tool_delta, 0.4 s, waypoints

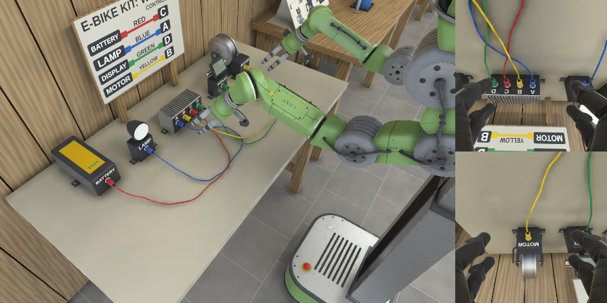R 193 711 1126, -48 81 35, -59 0 -81, 104, tips 18 -60 147, 18 60 147, -18 59 147, -18 -60 147. L -60 712 775, -49 79 36, -59 0 -81, 100, tips 18 58 147, 18 -58 147, -18 -58 147, -18 58 147. Base. Camera 1713, 0 75 66, 100 0 0

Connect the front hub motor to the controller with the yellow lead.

R518504482500503500522t500486500i500514500m500515500r500486500 L513511480500505500526t500515500i500484499m500484499r500516499 B500500500
